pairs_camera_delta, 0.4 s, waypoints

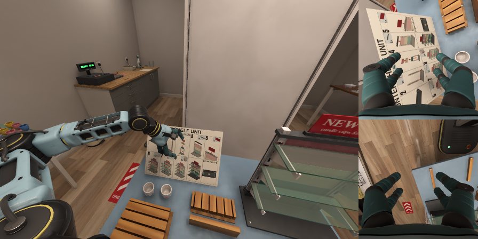R 512 453 56, 0 85 53, -88 -25 40, 68, tips 19 -42 131, 19 42 131, -19 42 131, -19 -42 131. L -20 115 543, 52 55 66, -42 83 -36, 69, tips 19 43 131, 19 -42 131, -19 -42 131, -19 42 131. Base. Head 28 32. Camera 1398, 0 -85 -53

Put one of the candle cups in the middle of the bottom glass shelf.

R: position x=+1 y=+1 z=+0 rotation rx=+0.1 ry=+0.0 rz=+0.1 grip=+1 index index_x=+0 index_y=+0 index_z=+0 middle middle_x=+0 middle_y=+0 middle_z=+0 ring ring_x=+0 ring_y=+0 ring_z=+0 | L: position x=+1 y=+0 z=+0 rotation rx=+0.1 ry=-0.1 rz=+0.1 grip=+1 thumb thumb_x=+0 thumb_y=+0 thumb_z=+0 index index_x=+0 index_y=+0 index_z=+0 middle middle_x=+0 middle_y=+0 middle_z=+0 ring ring_x=+0 ring_y=+0 ring_z=+0 | base forward=+13 left=+28 turn_left=-0.1
